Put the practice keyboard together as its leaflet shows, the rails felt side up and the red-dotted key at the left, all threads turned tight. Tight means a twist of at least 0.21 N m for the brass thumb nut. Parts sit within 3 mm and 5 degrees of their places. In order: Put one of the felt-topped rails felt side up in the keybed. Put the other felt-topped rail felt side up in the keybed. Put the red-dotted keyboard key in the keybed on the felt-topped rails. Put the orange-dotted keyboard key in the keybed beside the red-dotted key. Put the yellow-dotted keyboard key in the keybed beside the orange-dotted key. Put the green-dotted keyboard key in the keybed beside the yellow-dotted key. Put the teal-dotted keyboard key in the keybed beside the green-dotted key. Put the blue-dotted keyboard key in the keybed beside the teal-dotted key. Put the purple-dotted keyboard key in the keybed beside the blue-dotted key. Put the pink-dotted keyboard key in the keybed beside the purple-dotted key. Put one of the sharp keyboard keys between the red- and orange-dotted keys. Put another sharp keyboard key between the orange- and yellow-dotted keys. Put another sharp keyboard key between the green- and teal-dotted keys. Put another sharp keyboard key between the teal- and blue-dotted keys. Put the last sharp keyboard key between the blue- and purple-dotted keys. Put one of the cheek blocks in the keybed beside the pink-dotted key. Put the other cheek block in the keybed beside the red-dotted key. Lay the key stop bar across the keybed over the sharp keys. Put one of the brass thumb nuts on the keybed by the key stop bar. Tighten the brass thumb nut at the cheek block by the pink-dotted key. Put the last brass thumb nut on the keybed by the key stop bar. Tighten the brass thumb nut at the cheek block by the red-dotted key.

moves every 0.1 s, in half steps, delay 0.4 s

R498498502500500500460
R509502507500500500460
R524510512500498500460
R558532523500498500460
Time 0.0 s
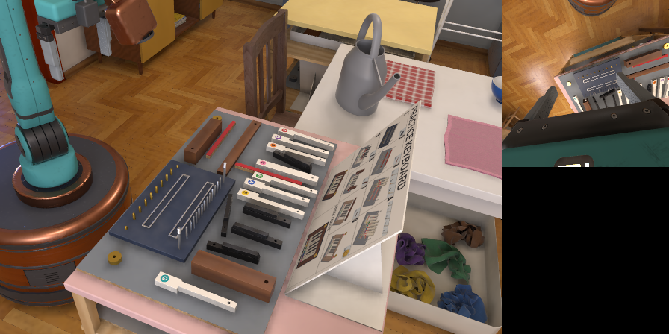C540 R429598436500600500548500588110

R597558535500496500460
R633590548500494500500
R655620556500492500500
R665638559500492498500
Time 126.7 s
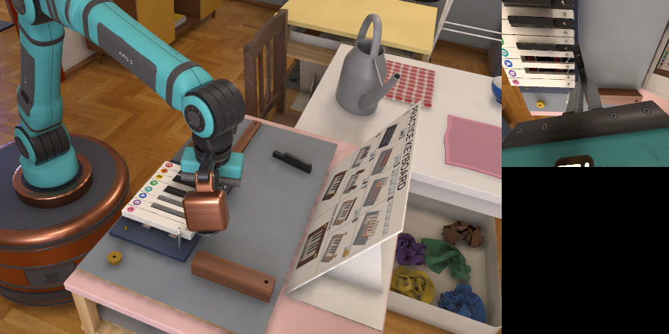C540 R490656406501600500596500472009

R455504536500620500500
R455506536500620500500
R459506533500612500500
R464508530502598500500
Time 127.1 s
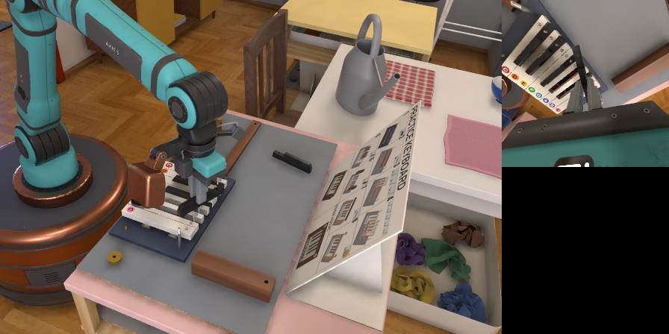C540 R482657413500600500548500412009

R473510523502574500500
R482516515502546500500
R491520508500522502500
R497516505
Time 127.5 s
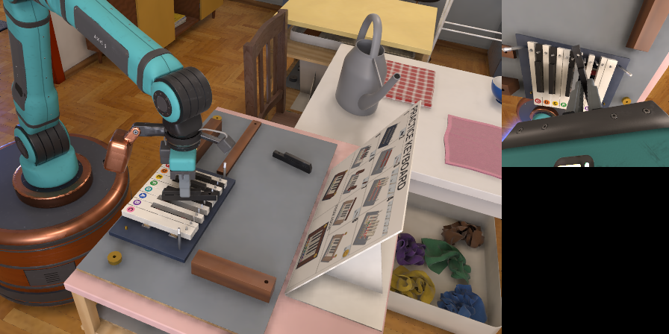C540 R475659418500600499484499401009

R498508502
hold
R498498502
hold
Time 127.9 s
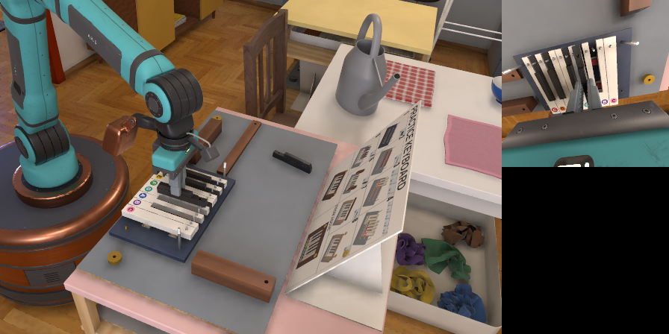C540 R473662420500600500464500407009

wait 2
R498500502
R498502502
R498506502
R500508502
R500510502
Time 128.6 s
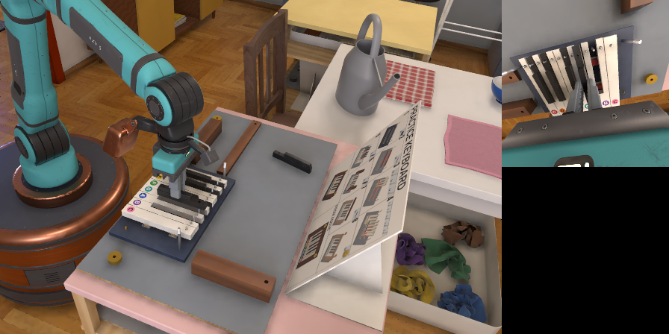C540 R473663420500600500464500407009

R500512502
R498512502
R498510502
R498510502
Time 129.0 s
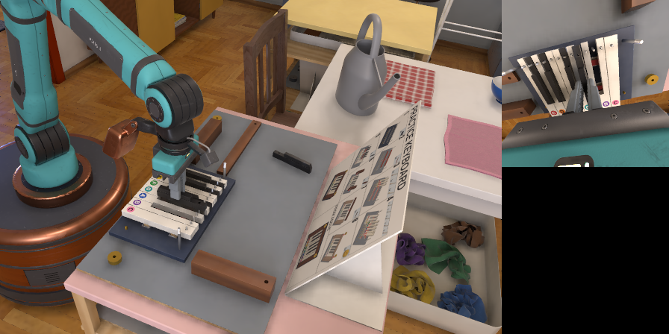C540 R473664420500600500464500407009

R500510502
R500510502
R498510502
R498510502
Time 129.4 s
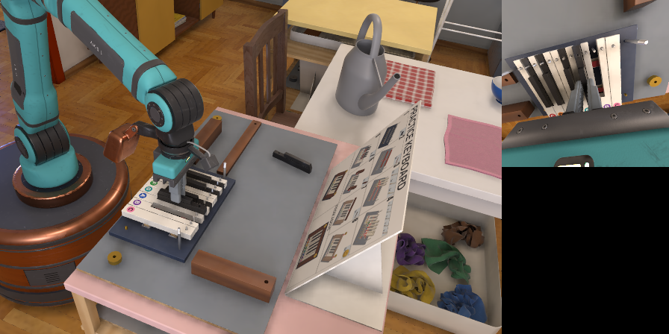C540 R473667420500600500464500407009

R498508502
hold
hold
hold
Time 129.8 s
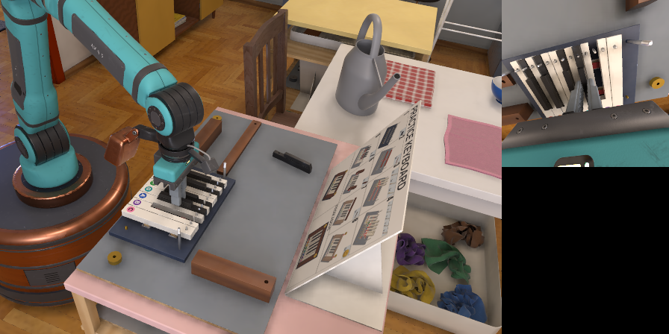C540 R473668420500600500464500407009

R498498502500500498510
hold
hold
hold
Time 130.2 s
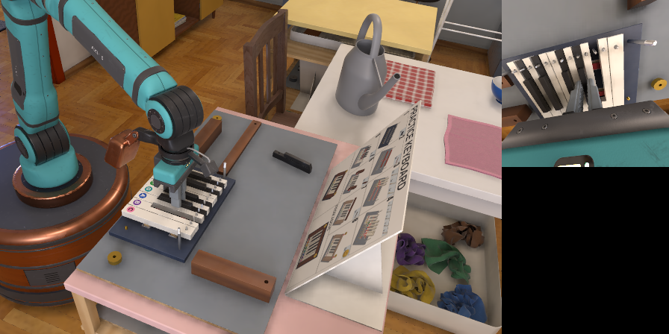C540 R473670420500600500464500407009

hold
R500496502
R500494502
R500486502
R498474502
R501450504500498500500
R506432509500492500500
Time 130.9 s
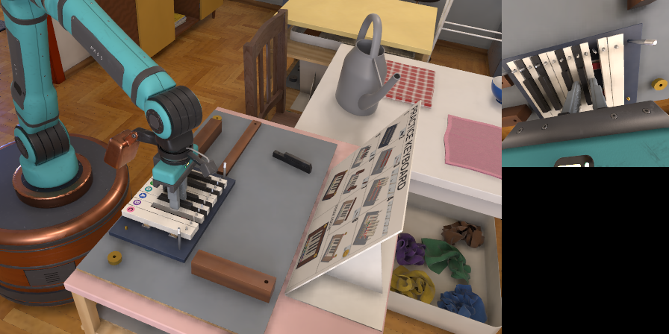C540 R473670420500600500464500407019

R524436521500472500500
R542454538500446500500
R570470558500414500500
R589474575500388500500
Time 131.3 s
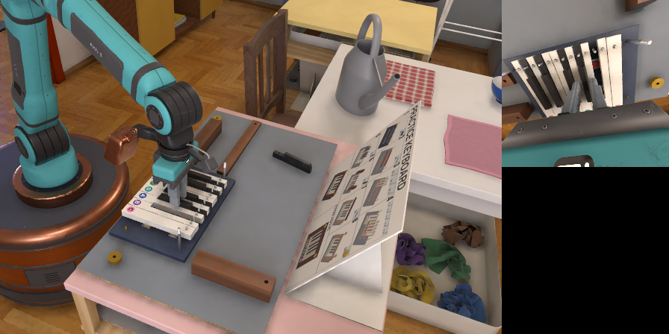C540 R473663420500600500465500406019

R603474587500370500500
R610476592500362500500
R612482593500360500500
R612486595500360498500
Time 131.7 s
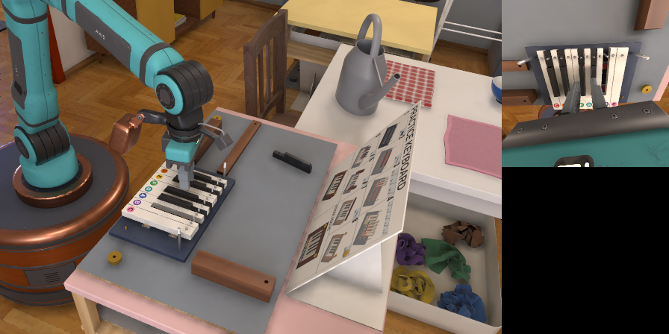C540 R481657426500600500497500400019

R612494595500360498500
R610500594502360498500
R610508594502360498500
R612514593502360498500
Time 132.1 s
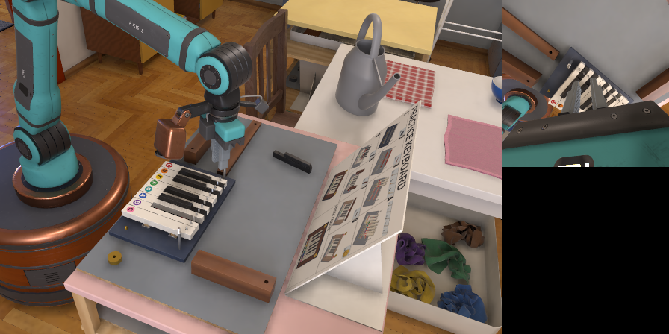C540 R502654443499600500576501435019

R610518592500360498500
R605526589500366498500
R591544577502384498500
R573562561502408500500
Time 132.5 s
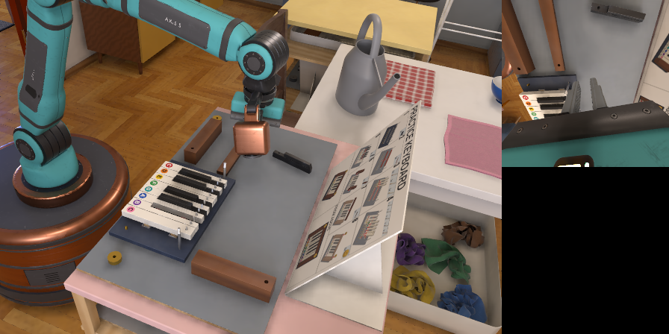C540 R518654456499600500600501500019

R547562539502440500500
R524550521502468498500
R507532507502488498500
R500518500
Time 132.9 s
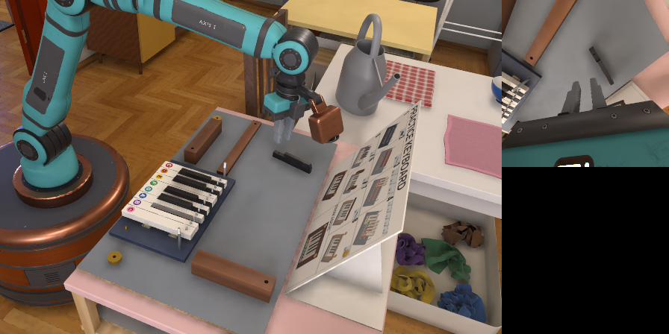C540 R537661472499600500569501573019

hold
hold
R498498500
hold
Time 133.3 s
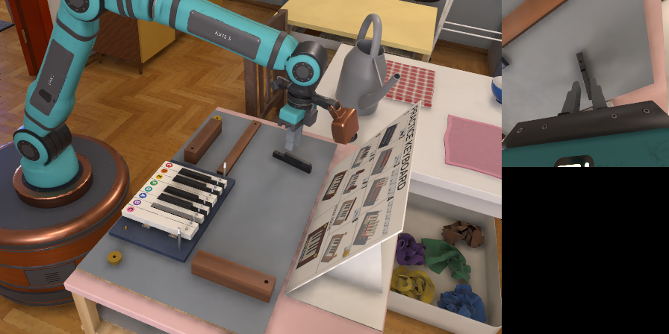C540 R540668475500600500557500582019

hold
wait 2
R495498497
hold
hold
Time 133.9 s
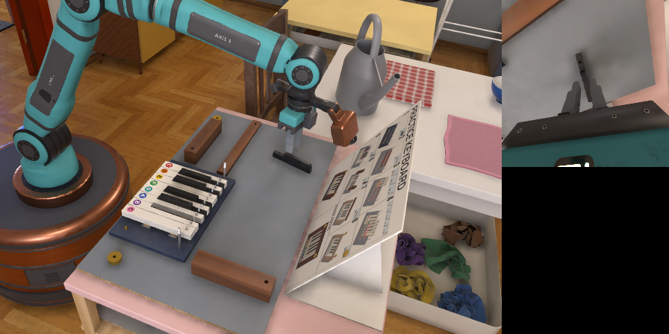C540 R540669475500600500558500582019

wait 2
R498506498
R498516498500498500500
R498526498
R498530500
R498526500
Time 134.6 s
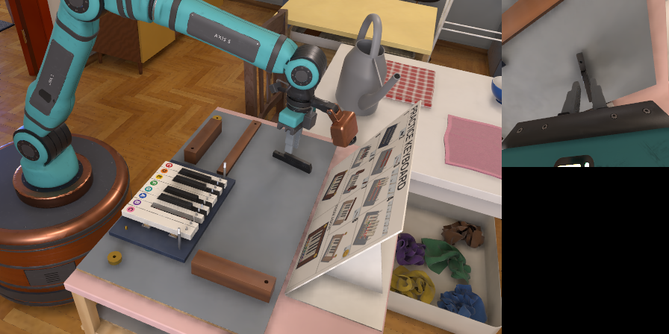C540 R540669474500600500558500582019

R498520500
hold
hold
hold
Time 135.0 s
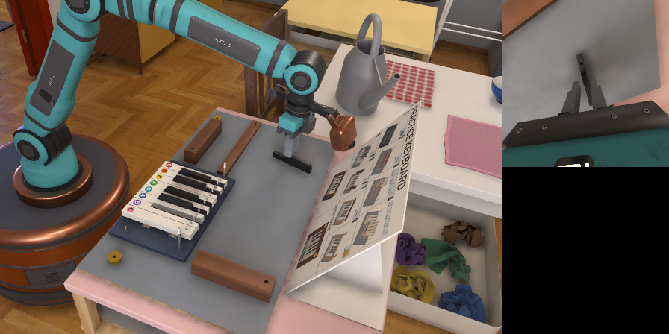C540 R540674474500600500557500582019

R498498500
hold
hold
R498498500500500500481
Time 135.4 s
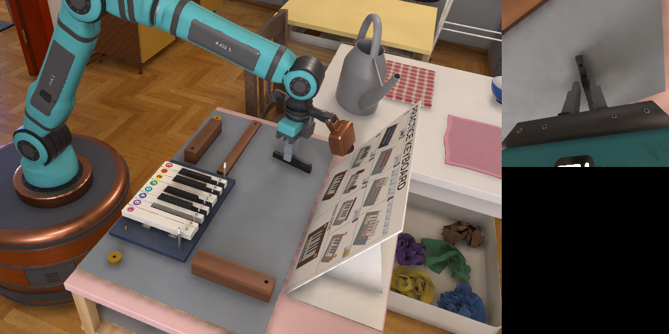C540 R540676474500600500557500582019

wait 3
R498490498
R496476499500502500500
R488448490500512498500
R472414476500532498500
R450396453500562498500
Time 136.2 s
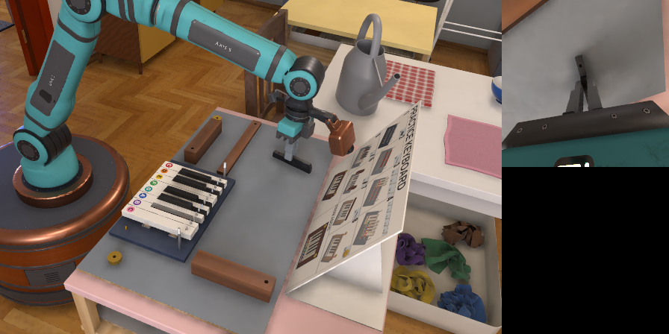C540 R540676474500600500557500582009

R424398429500594500500
R405420412500618502500
R393444400500632502500
R388466396498638502500
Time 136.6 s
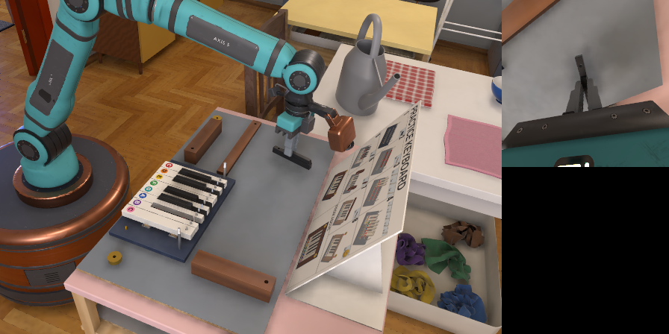C540 R538667472500600500565500576009

R386480395498640502500
R386488395498642502500
R386496393500642502500
R386502393500642502500
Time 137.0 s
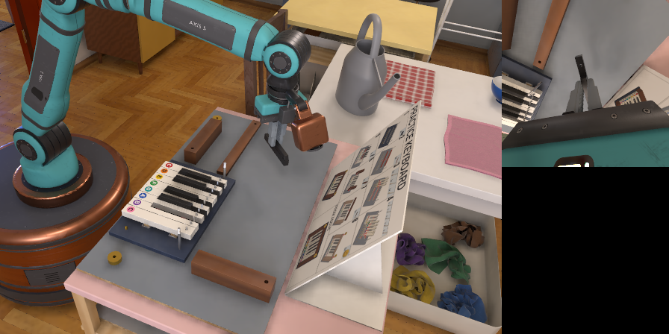C540 R523655458501600501598499519009

R386510395500642502500
R386516395498642502500
R386522397498642502500
R395524403498630502500
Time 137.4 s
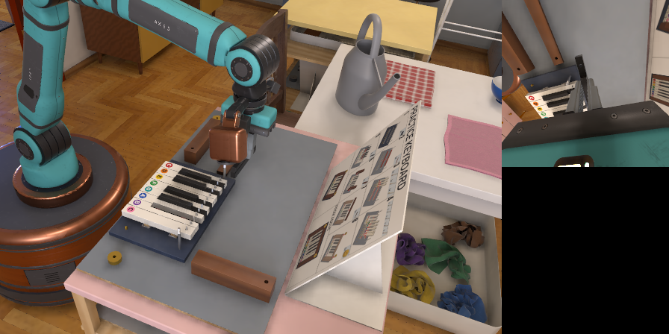C540 R502653438501600501574500433009

R409526415500612502500
R433524438500584502500
R458526462500552500500
R479522483498526500500
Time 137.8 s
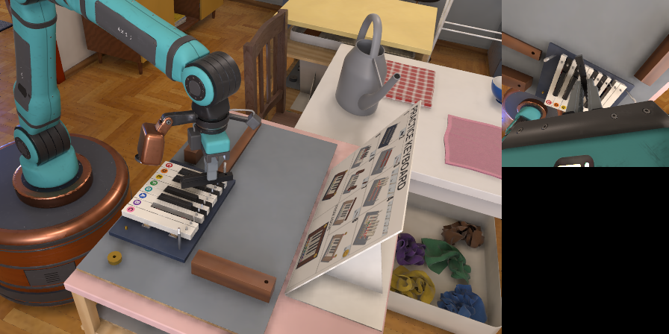C540 R485656423501600500512500401009

R491516495
R498508500
hold
hold
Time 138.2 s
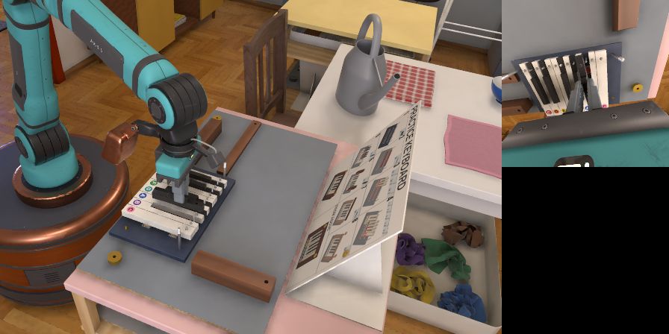C540 R475660412500600500466501406009

hold
hold
hold
R501498504
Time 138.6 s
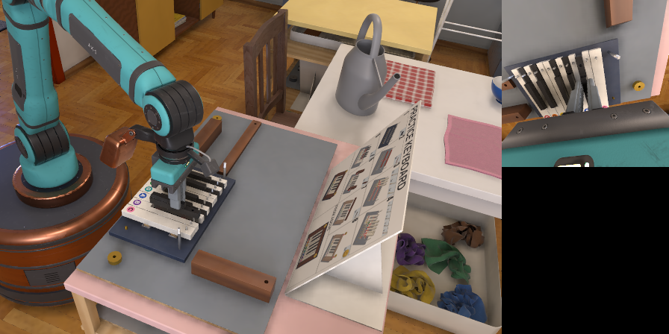C540 R474662412500600500464500407009

R501498506
hold
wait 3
R498498502
R498500502
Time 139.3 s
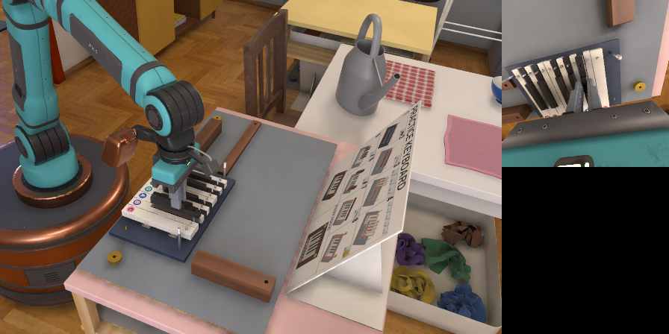C540 R474663412500600500464500407009

R498504502
R500508502
R500510502
R500510502
R498510502
R498510502
R498510502
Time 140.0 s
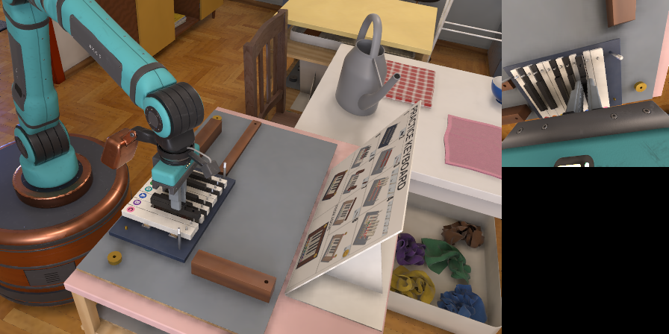C540 R474664412500600500464500407009

R498510502
R498510502
R500510502
R500510502
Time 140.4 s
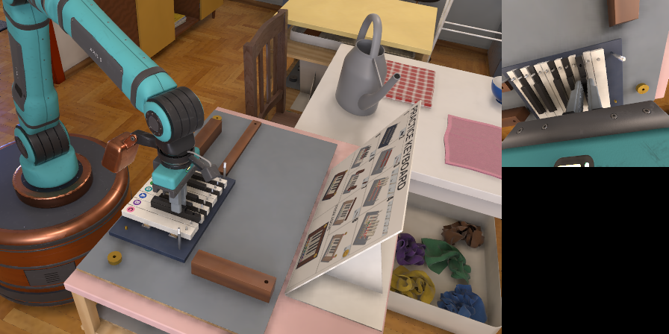C540 R474666412500600500464500407009

R500510502
R498506502
R498502502
hold
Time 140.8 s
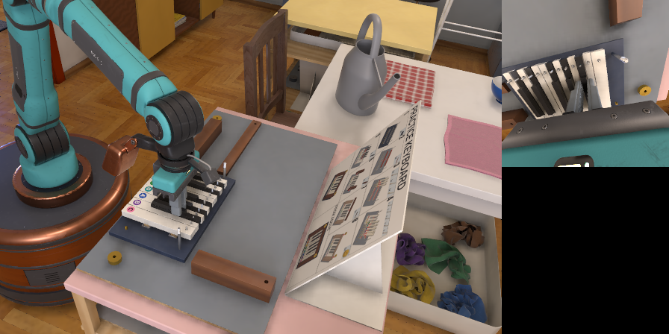C540 R474669412500600500464500407009

hold
R500496502500500500511
hold
hold
hold
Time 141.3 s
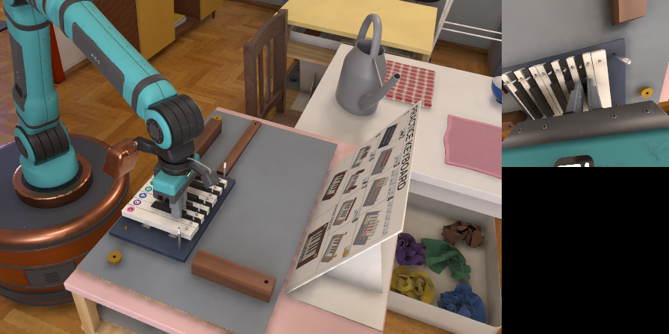C540 R474670412500600500464500407009

hold
R498496502
R498490502
R498482502
R502462500
R509436492
R526428476
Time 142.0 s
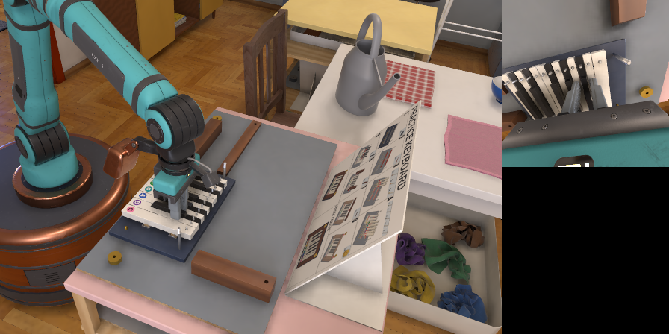C540 R474669412500600500464500407020

R551438451
R577462423
R601478399
R617490382
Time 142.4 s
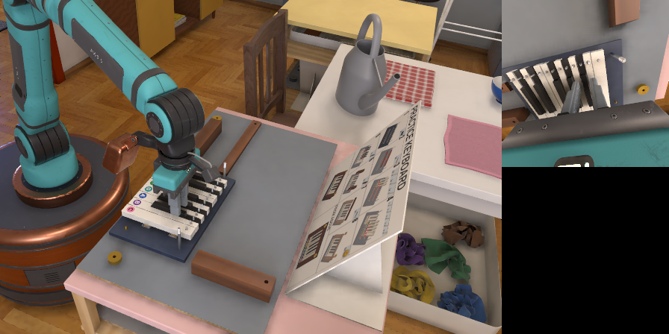C540 R475663411500600500464500407020

R624502377
R616512386
R596520404
R570524430
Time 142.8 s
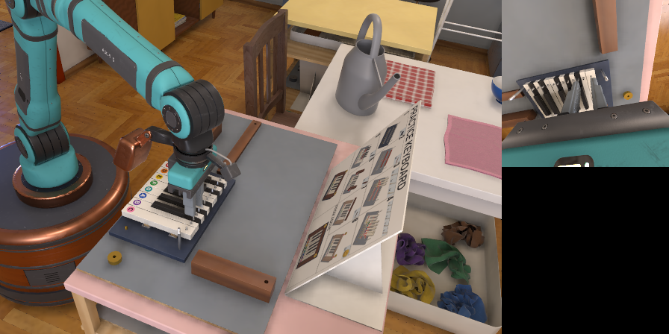C540 R488656399500600500464500407020

R542526459
R521526482
R507520495
R502512500
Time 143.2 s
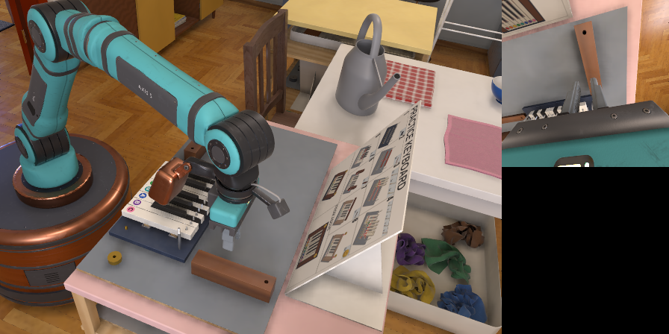C540 R507659379500600500464500407020

hold
hold
hold
hold
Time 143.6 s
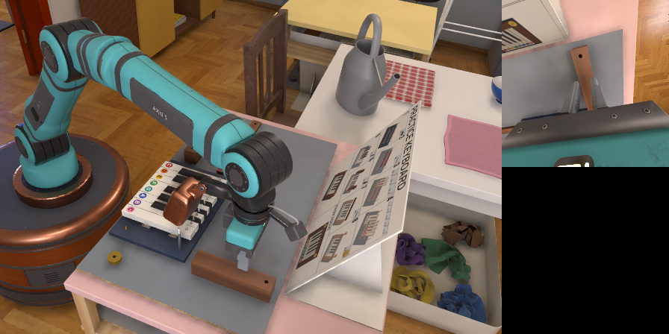C540 R510663376500600500464500407020

R498510502500500500524
R498524502
R498534502
R499536504
R499532504
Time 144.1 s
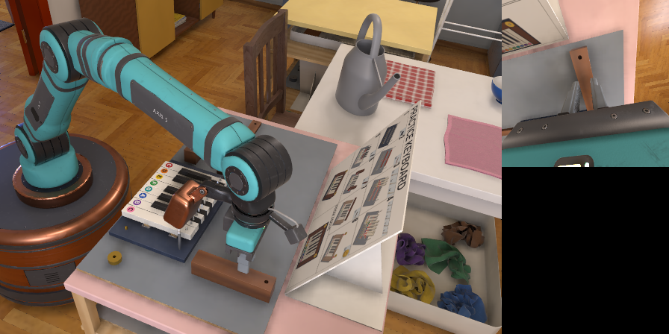C540 R510663376500600500464500407020

R499528504
R500520502
R500514502
hold
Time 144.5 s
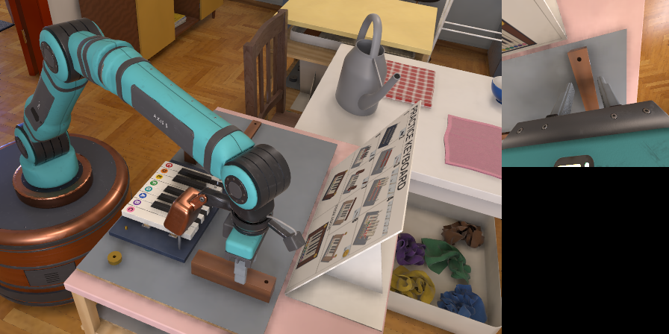C540 R510669376500600500464500407044

hold
hold
hold
R498496502500500500460
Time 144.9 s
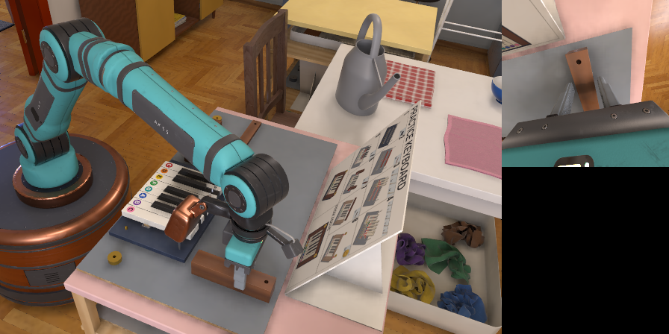C540 R510673376500600500464500407044

R498496502500500500460
R498496502500500500460
R498498502500500500490
R500490502500500500490
R500476502500500500490
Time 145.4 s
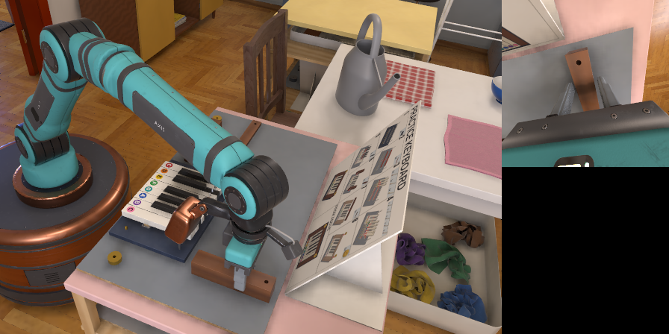C540 R510673376500600500464500407034

R495448505
R487414508
R467384520
R440366532
R405380552
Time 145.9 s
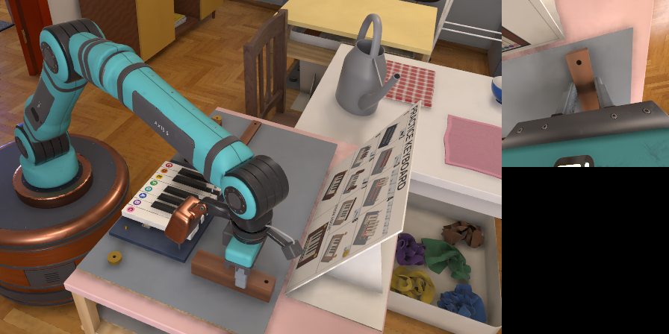C540 R510671376500600500464500407033

R375416567
R354460578
R347492579
R358508575
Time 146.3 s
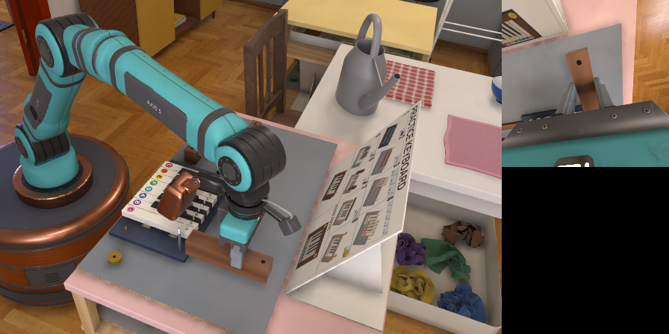C540 R504654379500600500464500407033

R383514563
R416518546
R450522528
R476522514
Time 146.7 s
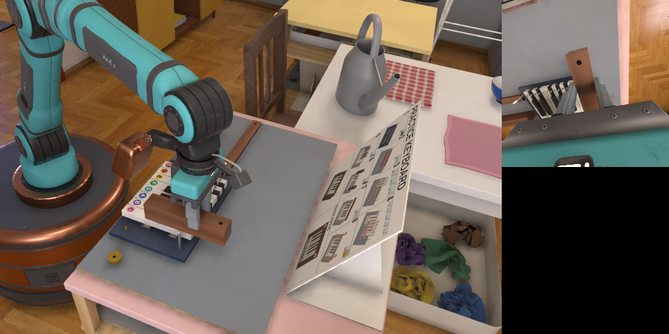C540 R481647391501600500464500407033

R491516506
R496508503
hold
hold
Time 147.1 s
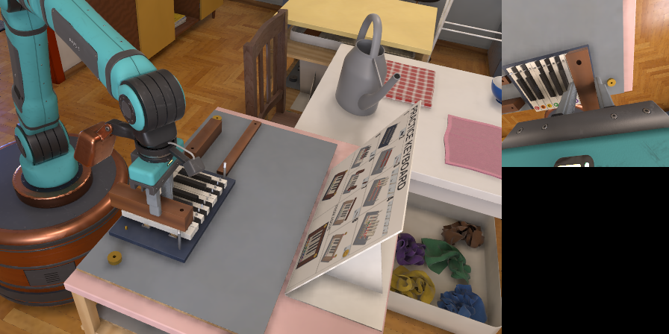C540 R467652398500600500464500407033

hold
hold
R501498504
R501500504
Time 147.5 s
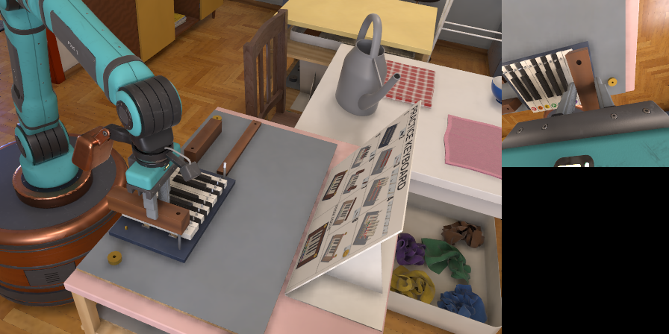C540 R467653398500600500464500407033

R499504504
R498506502
R498508502
R500510502
R500510502
R498510502
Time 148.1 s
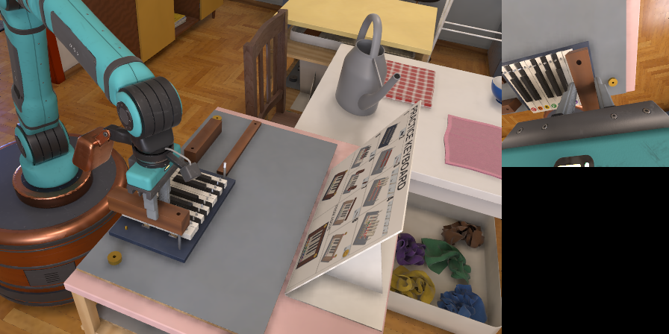C540 R467654399500600500464500407033

R498510502
R498510502
R498510502
R500510502
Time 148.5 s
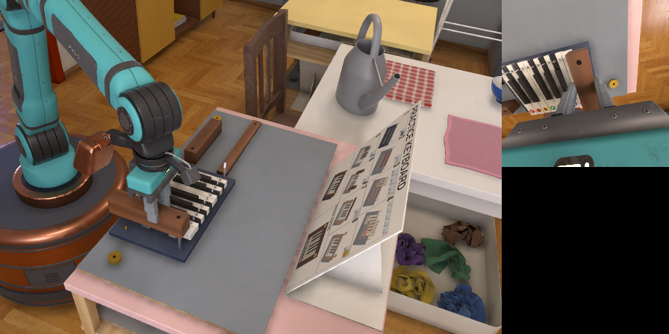C540 R467657399500600500464500407033

R498510502
R500510502
R499510504
R499510504
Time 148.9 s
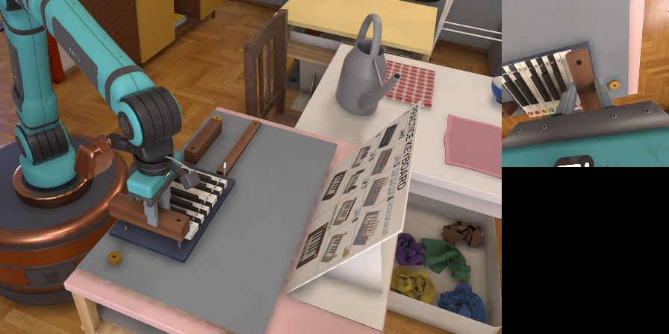C540 R467659398500600500464500407033

R499510504
R500510502
R500510502
R500512502
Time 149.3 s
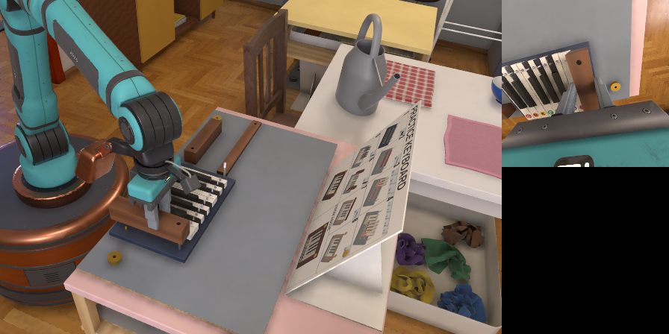C540 R467661399500600500464500407033

R498510502
R498510502
R498510502
R498512502
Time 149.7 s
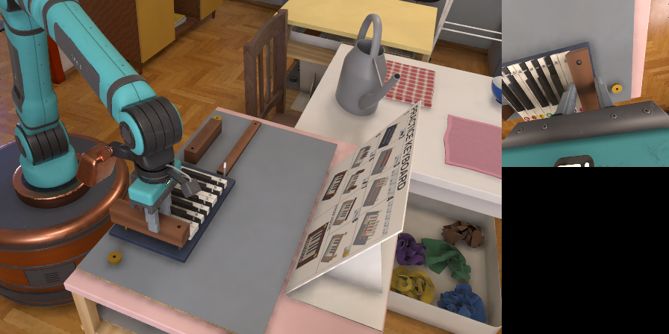C540 R467664399500600500464500407033

R498512502
R498510502
R500510502
R500510502
